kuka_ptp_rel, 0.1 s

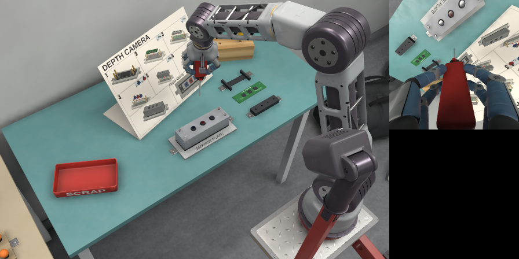R joints -12 15 101 -17 51 -34, 867 63 243, 27 -18 -95, 56 83 1, 31, tips 19 -22 146, 18 26 146, -18 30 146, -18 -21 146. Torso joints 333. Camera 92 653 1150, 50 -36 -79, -59 -81 0

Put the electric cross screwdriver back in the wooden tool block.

PTP_REL {A1 2.24, A2 1.47, A3 -2.15, A4 0.76, A5 0.06, A6 -2.74}
GRIP(16.6)
